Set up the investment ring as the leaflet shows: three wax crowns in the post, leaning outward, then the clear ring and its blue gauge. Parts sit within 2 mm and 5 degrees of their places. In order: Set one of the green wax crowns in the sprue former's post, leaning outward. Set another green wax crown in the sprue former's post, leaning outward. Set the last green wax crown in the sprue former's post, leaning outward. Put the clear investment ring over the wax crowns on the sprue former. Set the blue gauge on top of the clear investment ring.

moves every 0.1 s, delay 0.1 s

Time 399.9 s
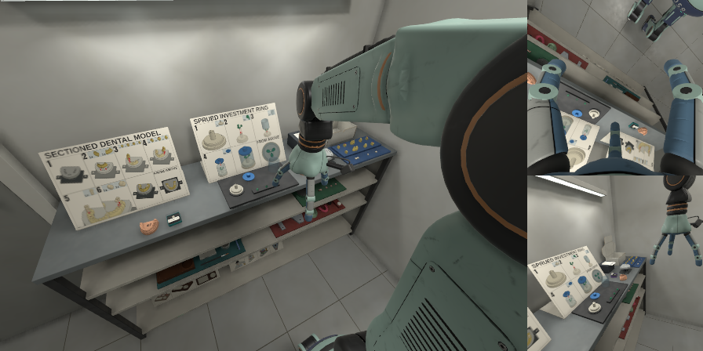C542 R527601346500600500415500447142t500418647i571541647m429541647e538510264

hold
B504500498
B515500495
B530499490
B543498485
B553498481
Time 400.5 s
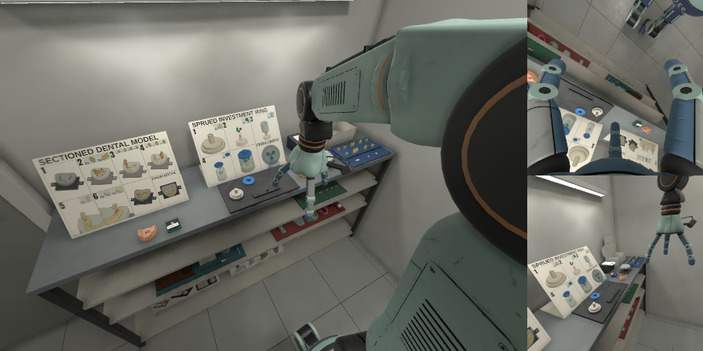C542 R527600347500600501415501447142t500418647i571541647m429541647e537510265

B558498480
B558498480
B554498481
B545498484
B533498488
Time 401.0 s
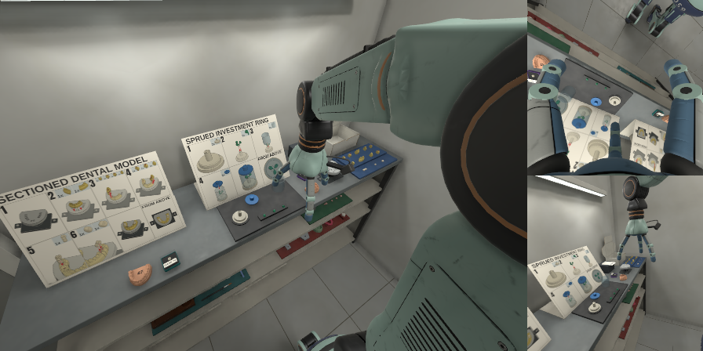C542 R527601346500600500415500447142t500418647i571541647m429541647e539510261

B519499493
hold
hold
hold
hold
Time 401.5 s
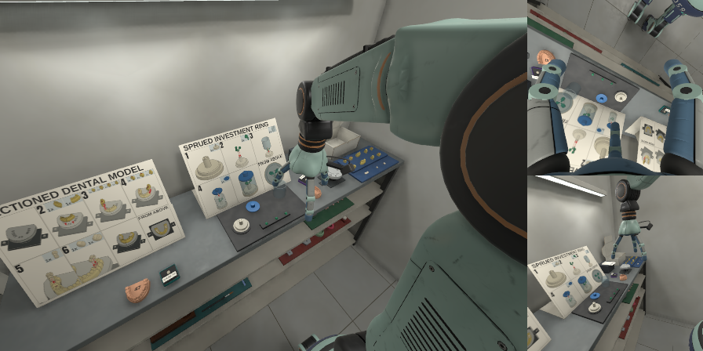C542 R527601346500600500415500447142t500418647i571541647m429541647e537510265

hold
hold
hold
R499499501501508501500t500503500i497498500m503498500
R496499502502517501500t500512500i490494500m510494500
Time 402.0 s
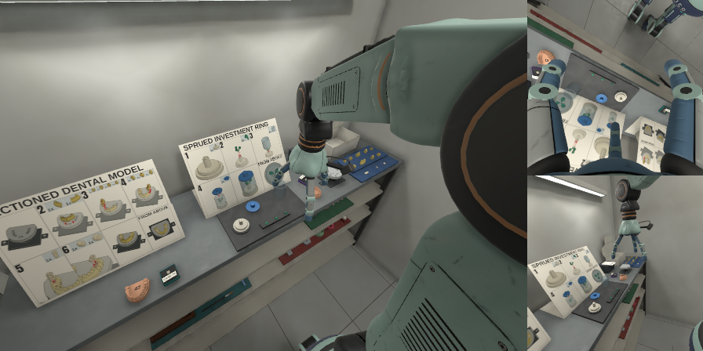C542 R527601346500600501414500448142t500418647i571541647m429541647e537510264

R494499503502529503500i490494500m510494500
R492498505503540504500t500510499i491495499m509495499
R491497506504546505500t500507499i491495499m509495499
R490497505503549507500t500506500i490495500m510495500
R491498505502550508500t500505500i489494500m511494500
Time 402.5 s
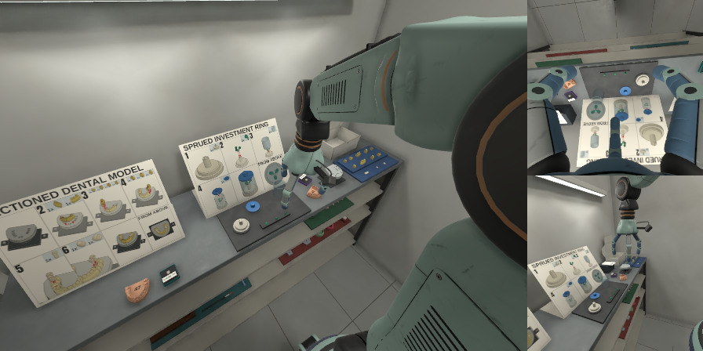C542 R523599349496600508401495514114t500434646i556532646m444532646e538510262

R491498506502550509500t500506500i489494500m511494500
R490498506501549510500t500507500i490494500m510494500
R490497506500550512500t500508500i490494500m510494500
R490497506500550513500t500509500i490494500m510494500
R490497506499549513500t500509500i490494500m510494500
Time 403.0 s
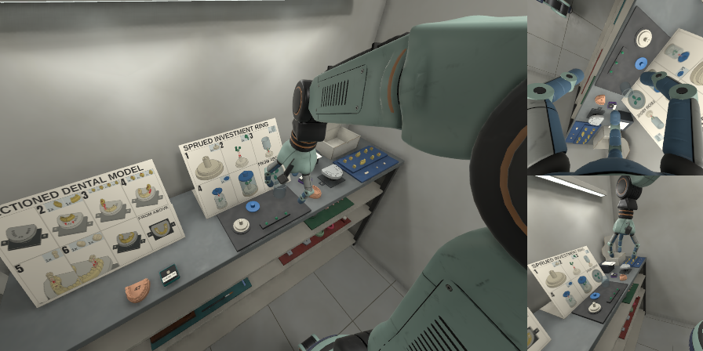C542 R516598353488597519465478591080t500446646i539523647m461523647e539510259

R490498506498549514500t500509500i490494500m510494500
R490498506498548515500t500512500i490494500m510494500
R490498506497548516500t500512500i490494500m510494500
R490497505497548517500t500512500i490494500m510494500
R490497506496548518500t500512500i490494500m511494500
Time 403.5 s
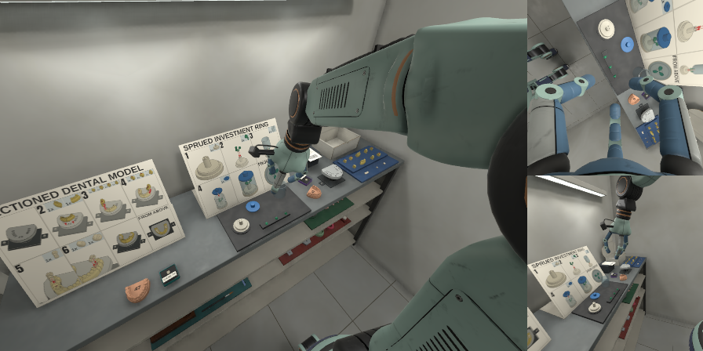C542 R511597357482594529557486581046t500463647i524514647m476514647e539510257

R491497506495546519500t500512500i490494500m510494500
R491498506495544519500t500512500i495497500m505497500
R491498505495541519500t500512500i496498500m504498500
R493499503496531515500t500501500i497499499m503499499
R496499502497520510500t500499500i497498499m503498499
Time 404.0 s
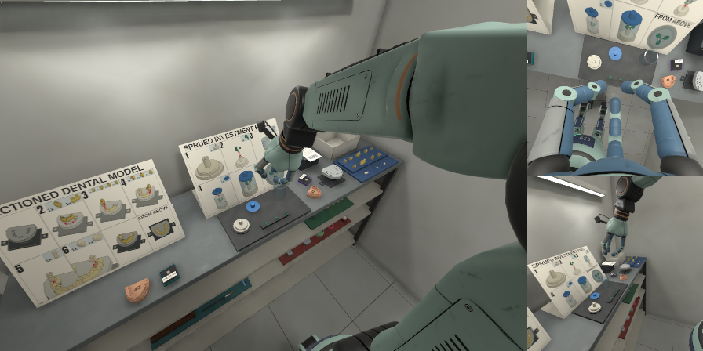C542 R506595360476590537596516522022t500479647i516509647m484509647e540510257

R498499501499510505500t500501499i499499499m501499499
Ri499499500m501499500
R500500500
Rt500502500
hold
R500503500t500503501i501500500m499501500
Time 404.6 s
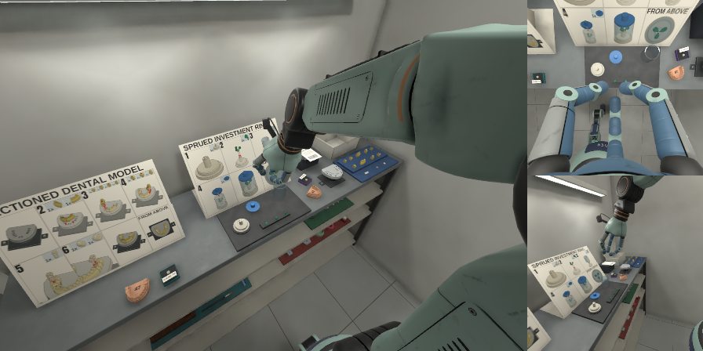C542 R505595360475589539597523509017t500480646i514508646m487508646e540510256

R500507500t500499501i499500500m501500500e500507501
R501513500t500500501i501501500m499501500e500514500
R501517499t500502500e500520499
R500520499500500500500e500521500
R500524500e499521502
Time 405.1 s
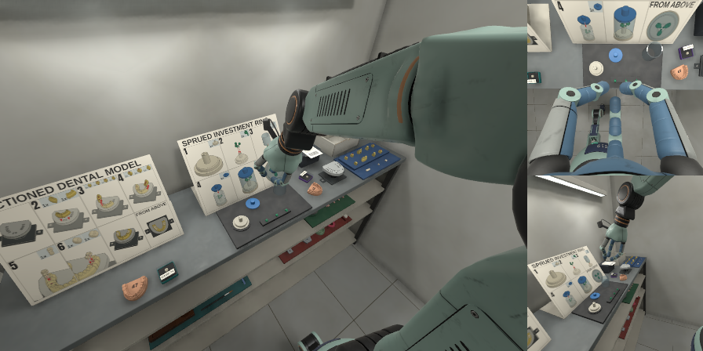C542 R506596360476589538597523509017t500482647i514508646m486508646e540508256

R500523501e499520502
R500521501e500520501
R499519500e500520500
R499519500e500520500
R500520500e499520500
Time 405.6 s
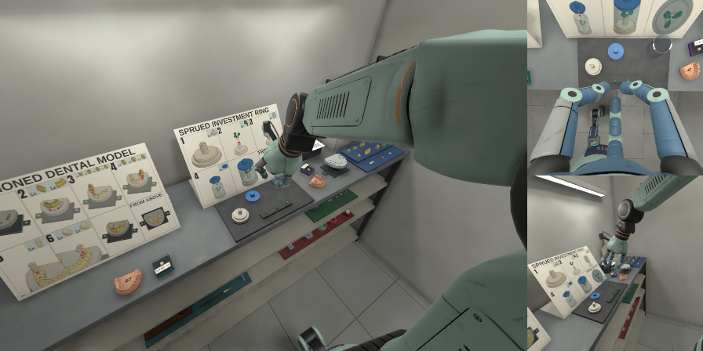C542 R506597359476589538597523509017t500484647i514509646m486508646e540509256

R500521500e499520501
R500520500e499520500
R500519501e499520500
R500520501e499520501
R500521500e498520501
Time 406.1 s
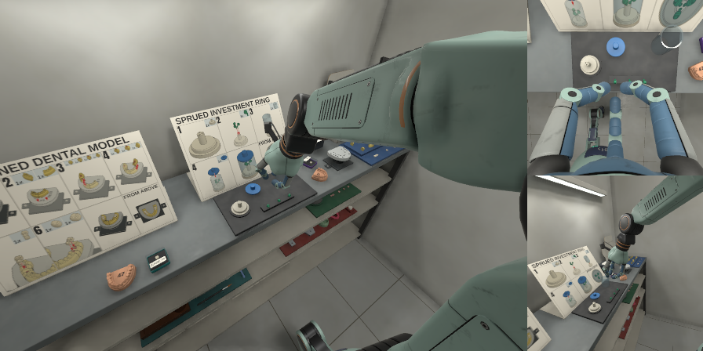C542 R506597358476589538597523509017t500484647i515509646m486509646e540509255

R500521500e498520500
R499520500e498521500
R499520500e498522500
R500520500e498522500
R500519500e498522499
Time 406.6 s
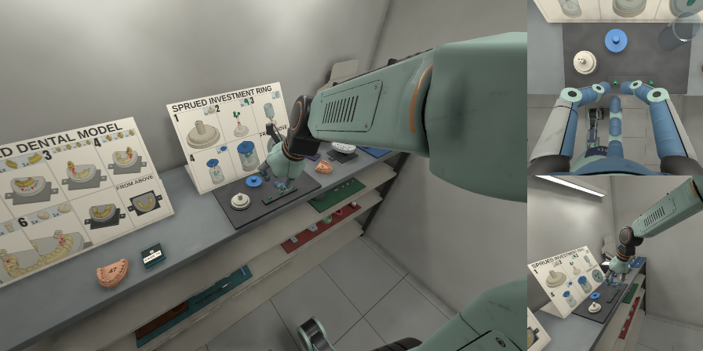C542 R508597356476589538597523509017t500484647i515509646m486509646e540508253

R500518500e498522498
R500517500e497523497
R500512500e498520496
R501505499e499511497
hold
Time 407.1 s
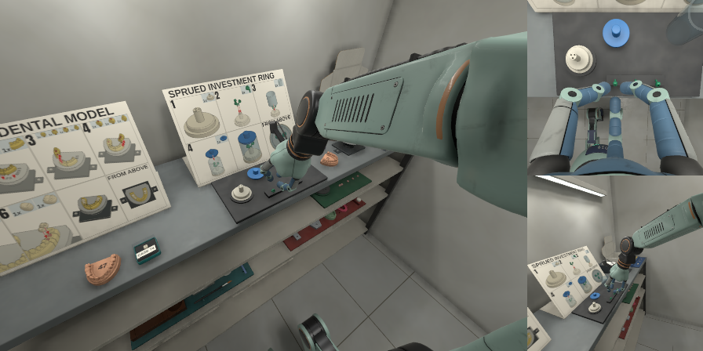C542 R510593353476589538597523509017t500484647i515509646m486509646e541509248

hold
hold
hold
hold
R499506501
R499512501
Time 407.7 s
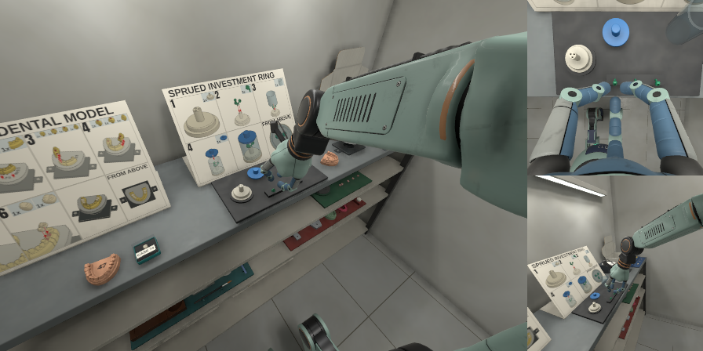C542 R510594353476589538597523509017t500484647i515509646m486509646e541509248

R499518502
R498522503
R498518503
R499513502
R500506501
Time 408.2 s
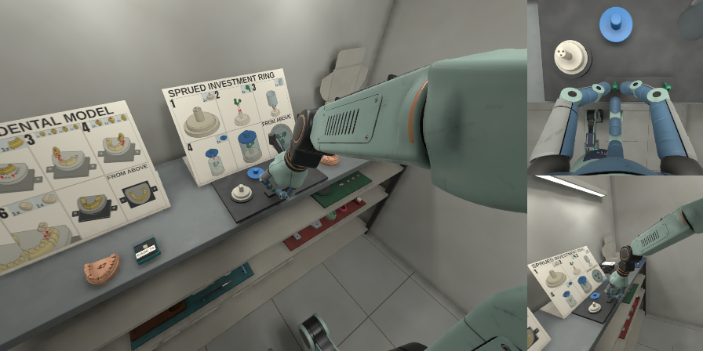C542 R509603354476589538597523509017t500484647i515509646m486509646e540510252

R500502500
hold
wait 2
R499504501
R498507502
R498508502
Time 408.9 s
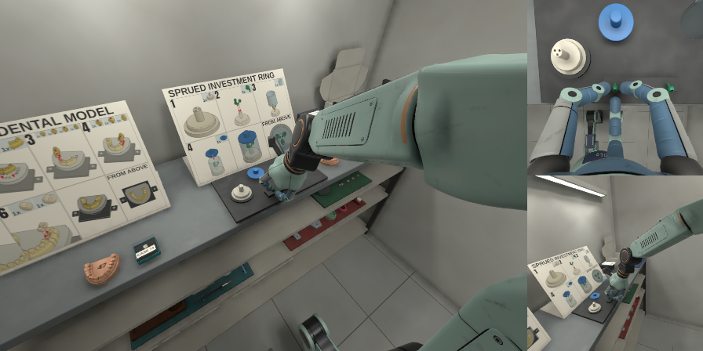C542 R509605354476589538597523509017t500484647i515509646m486509646e540510254

R498506502
R499503501
R500501500
hold
hold
Rt500505500i496498500m504498500
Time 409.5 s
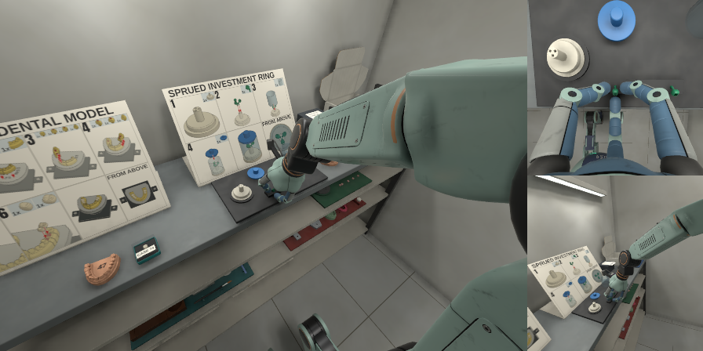C542 R508607355476589538597523509017t500484647i515509646m486509646e540510256

hold
Rt500505500i496498500m504498500
Rt500505500i496497500m504497500
Rt500500499i501500500m504497500
Rt500499500i501500500m502499500
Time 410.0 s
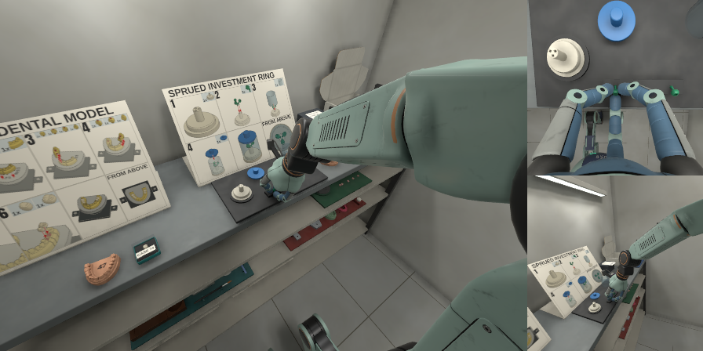C542 R508607355476589538597523509008t500489647i511507647m490506647e540510256

Rt500502499i498498499m501500499
Rm500500499
hold
Ri498499499m501499499
hold
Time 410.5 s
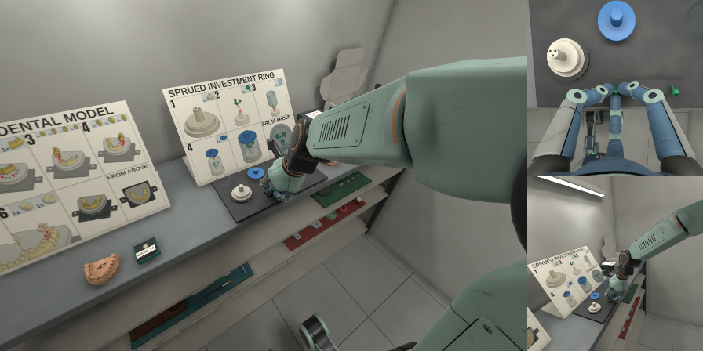C542 R508607355476589538597523509008t500489647i511507647m490506646e540510256

hold
R500499500
R500496500
R500490500
R500484499500500499500
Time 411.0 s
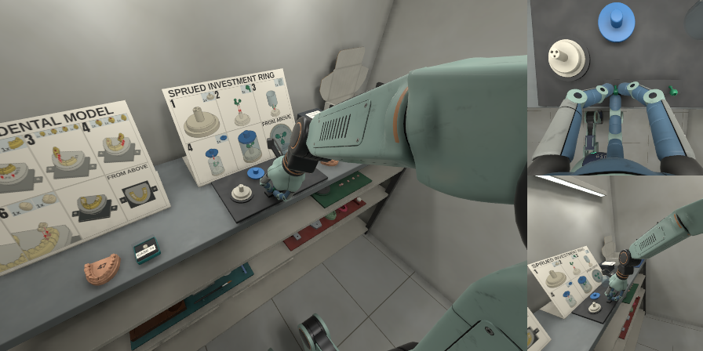C542 R508606355476589538597523509007t500489647i511507647m491506646e540510255

R499479499500496498500
R497478500499491496500
R494483502497483493500
R490490503496475491500
R488495505495469491500
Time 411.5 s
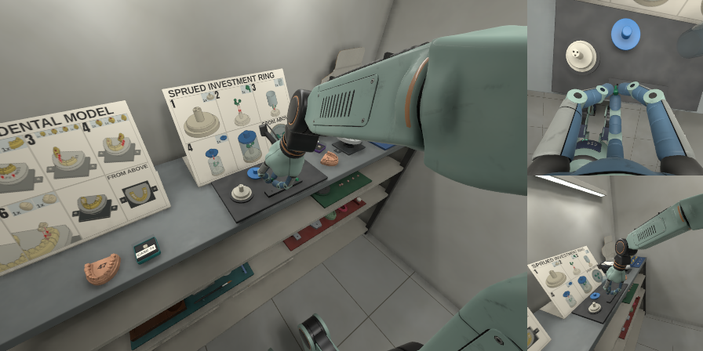C542 R506596355477592531595515527007t500489647i511507647m491506646e540510254

R487498505495465492500
R487500506495464493500
R487499505495464495500
R486499505494464497500
R486500505494464499500
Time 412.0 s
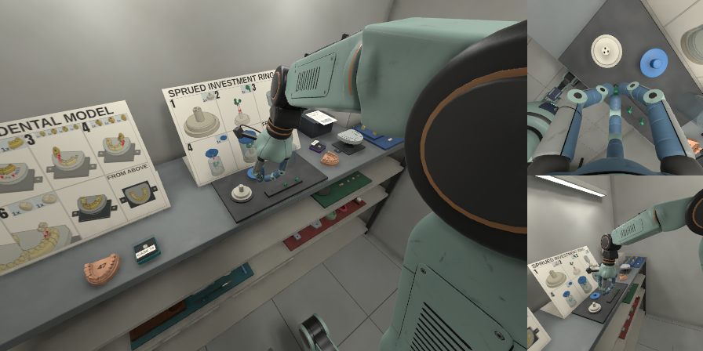C542 R499595357477597506560509579007t500489647i511507647m491506646e536512269

R486500506495464501500
R487499505495464503500
R487499505494464504500
R486500505494464506500
R486501505494465508500
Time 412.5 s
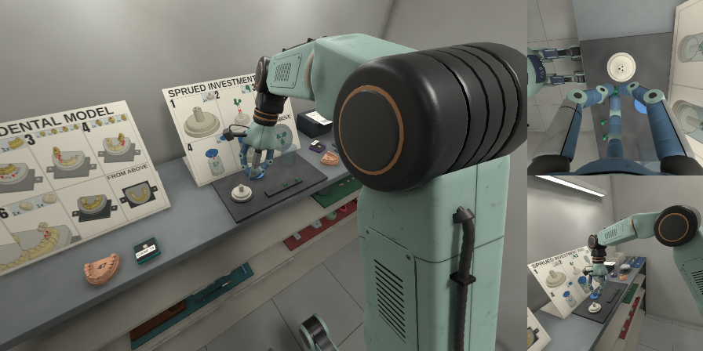C542 R492594359479596480496520598007t500489647i511507647m491506646e531520287

R487501505494467509500
R489502505495472509500
R492505503496479508500
R496506501498488505500
R498505501499495502500
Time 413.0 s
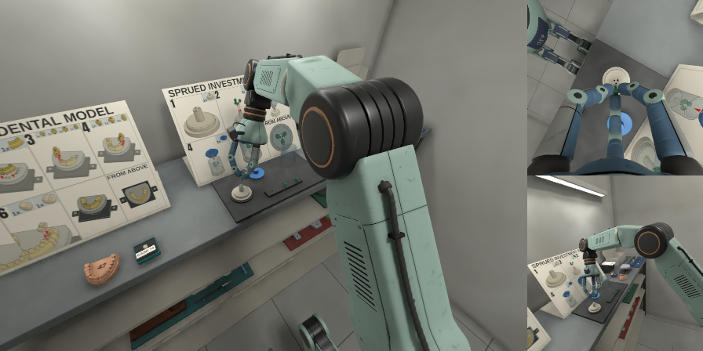C542 R486596360480590461445523580007t500489647i511507647m491506646e526530302

hold
R500501500
hold
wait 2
R500502500498501502500
R501504499496501503500
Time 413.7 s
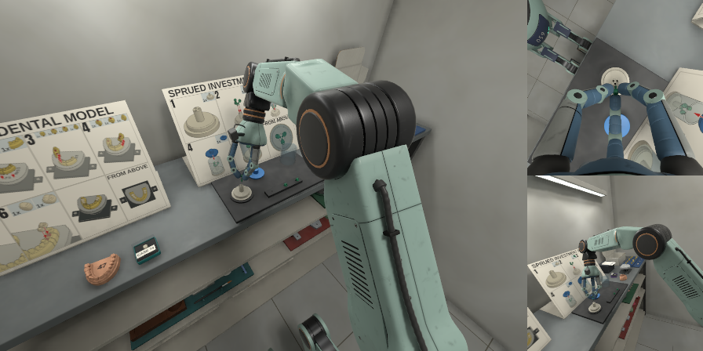C542 R486597360480589460443523579007t500489647i511507647m491506646e526531304

R501505499495502503500
R501504499496502503500
R501502500498501502500
R500501500499500501500
hold
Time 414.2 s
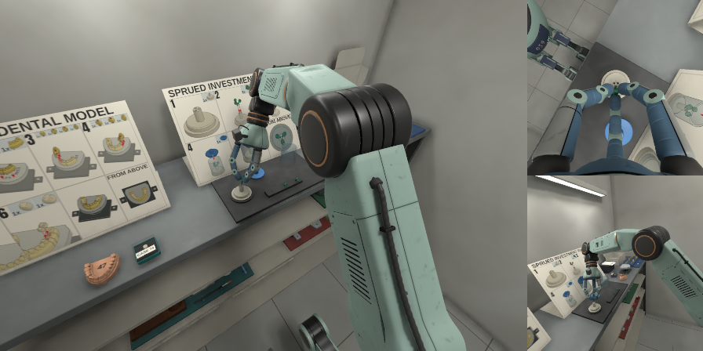C542 R486599360475585454444525579007t500489647i511507647m491506646e526532306

hold
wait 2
R499501500
R499502500
R500503500
hold
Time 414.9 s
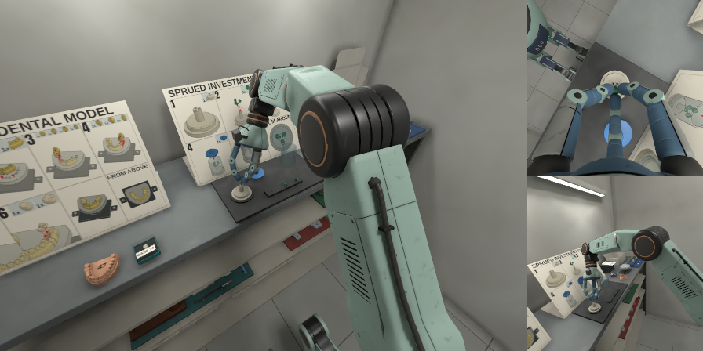C542 R486599360475585454444526579007t500489647i511507647m491506646e526533306

R500501500
hold
hold
hold
R500501501
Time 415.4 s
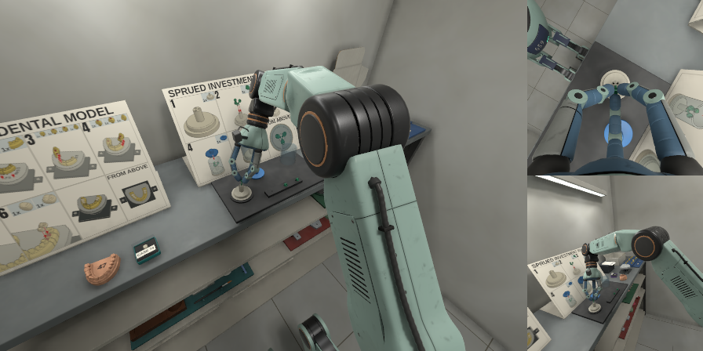C542 R486600360475585454444526579006t500490647i511506647m491505646e526533306

R501503501
R501504501
R500503500
Ri498498499
Ri498498499
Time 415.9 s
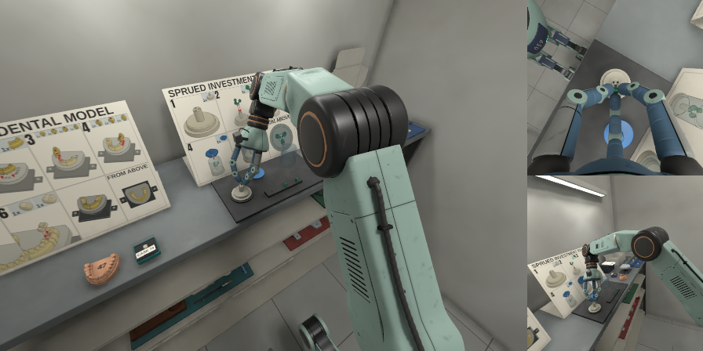C542 R486601360475585454444526579007t500489647i511507647m491505646e526533307

Rt500501500i499499500
Rt500499500i501501500m499501500
Rt500497500i503502500m497502500
Rt500497500
Rm498501500
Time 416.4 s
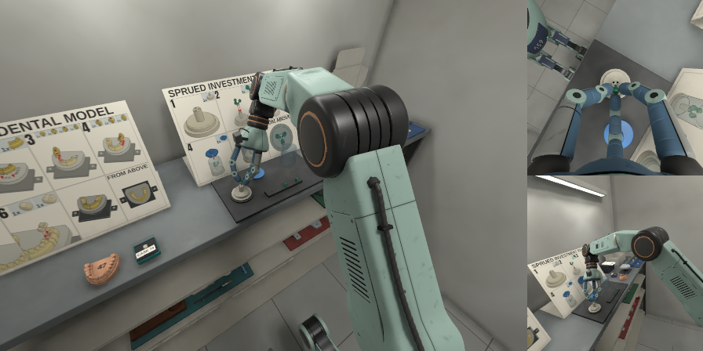C542 R486601360475585454444526579011t500487647i513508647m490506646e526533306

Rt500498500i500499500
Rm499500501
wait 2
R500498501m499500500
R501496502
R502491502
R503486502500502499500t500499500i501500500m498501500
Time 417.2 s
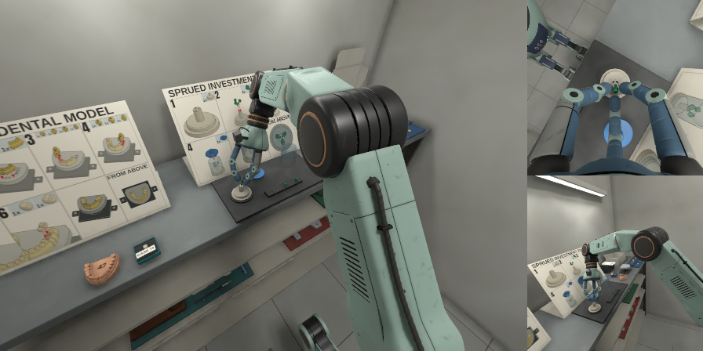C542 R486600361475585454444526579014t500485647i513508647m487507647e526533307

R506484502501508496500
R509486501503514493500m499501500
R512492498504521491500
R515497497504527489500
R518500497505530489500
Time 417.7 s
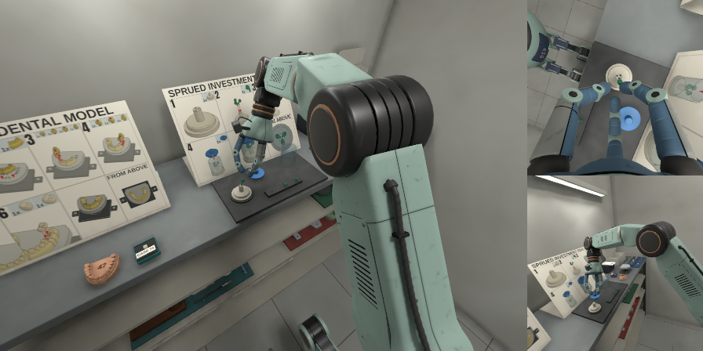C542 R490593361474589463464527589016t500484647i514508647m486508647e529528301

R518501497505531491500
R518501496505532492500
R518501497505532493500
R518500497505533495500
R518500497505533497500
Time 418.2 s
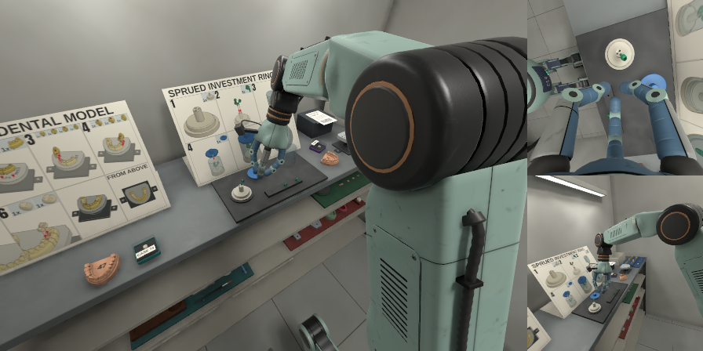C542 R500594360474596487525520595016t500484647i514508647m486508647e534518285

R518501496506533499500
R518501496506533501500
R517501497505533502500
R517502497505533504500
R518502497505533506500
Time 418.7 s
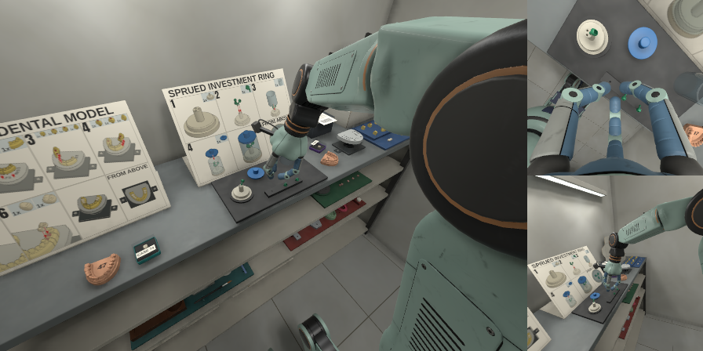C542 R510594359474596513577512563016t500484647i514508647m486508647e537512268

R518502496505532507500
R515505498504528507500
R512509499504522507500
R507514501503514505500
R502517502501507502500
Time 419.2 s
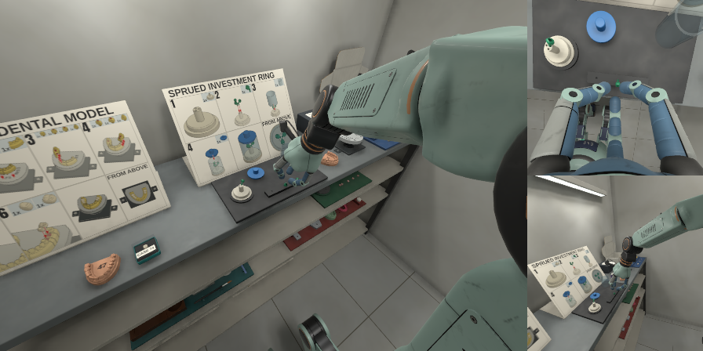C542 R519597359475590535597521515016t500484647i514508647m486508647e538510255

R499516502500503500500
R499512502
hold
hold
R500500500
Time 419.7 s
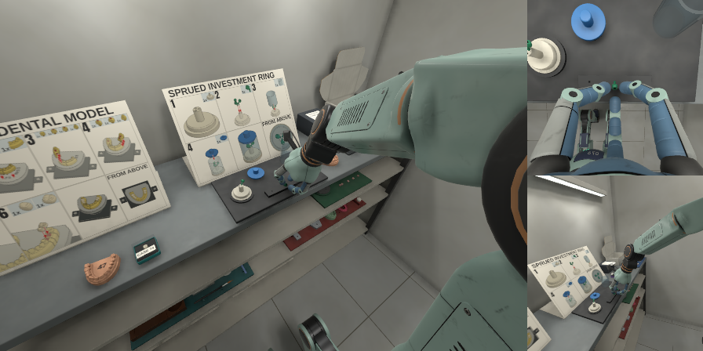C542 R519604360476589538597522509016t500484647i514508647m486508647e538510257

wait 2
R499504501
R497508503501500501500
R497508504
R498506503
R499504501
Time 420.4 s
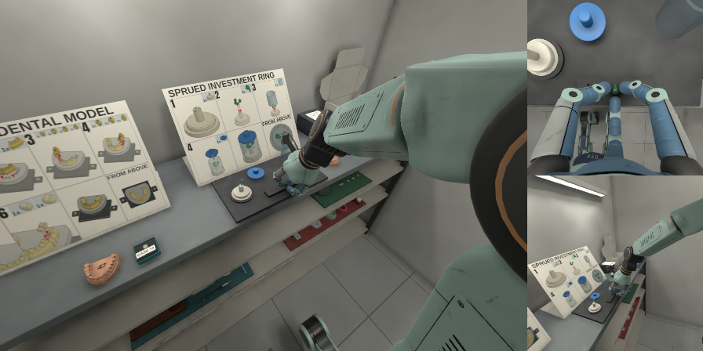C542 R518606361475589539597523509016t500484647i514508647m486508647e538510259

hold
hold
Rt500506499i495497499m504498500
hold
Rt500506500i495497500m504498500
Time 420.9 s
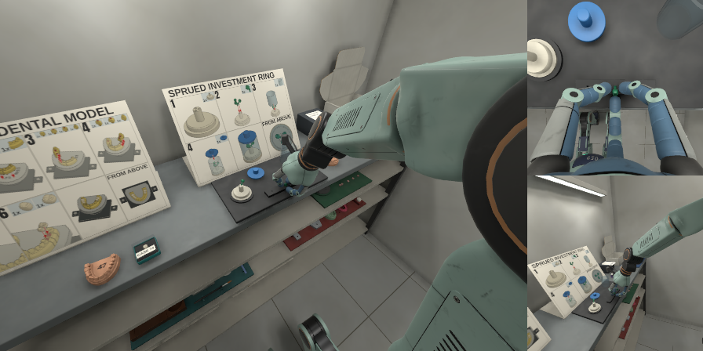C542 R518607361475589539597523509012t500487647i512507647m487507647e538510260

Rt500499500i500501500m505497500
Rt500499500
Rt500502499i497499499m501499499
Ri497498499
hold
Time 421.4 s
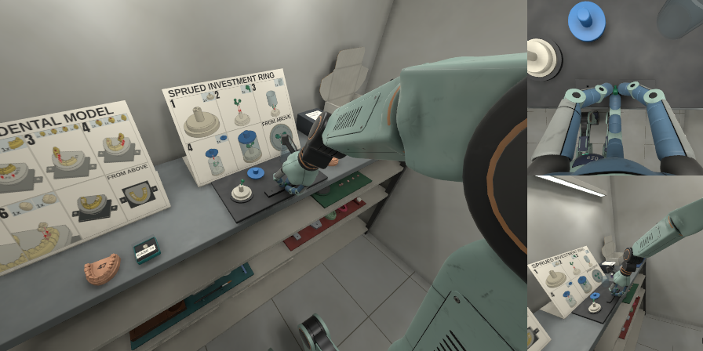C542 R518607361475589539597523509008t500488647i511507647m491505647e538510260

Rm501500499
hold
hold
R500499500
R500496500
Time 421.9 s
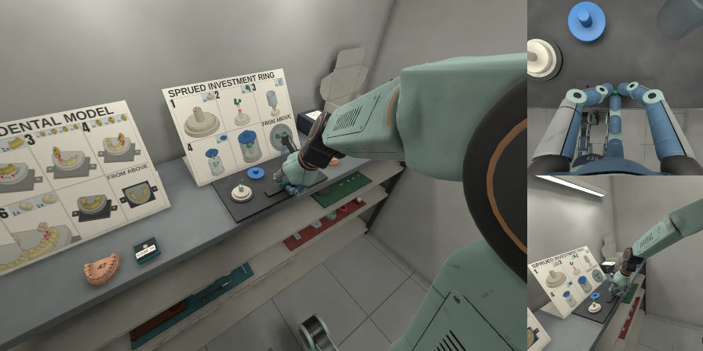C542 R518607361475589539597523509008t500488647i511507647m490506646e538510260

R500490500
R500483499
R498477498
R493474497
R482478494
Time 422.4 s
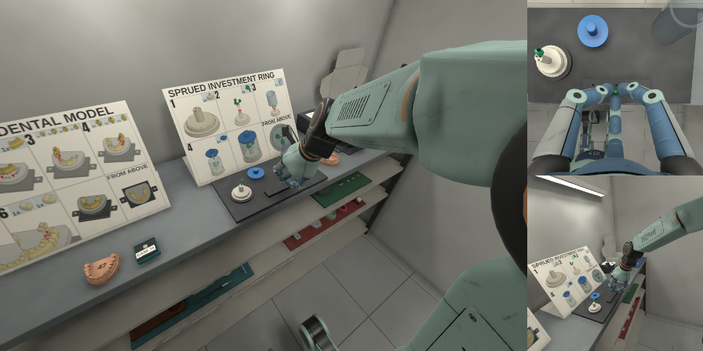C542 R517599360475589539597523509008t500488647i511507647m490506646e538510256

R470484491
R460490490
R455495489
R456498489
R460501490
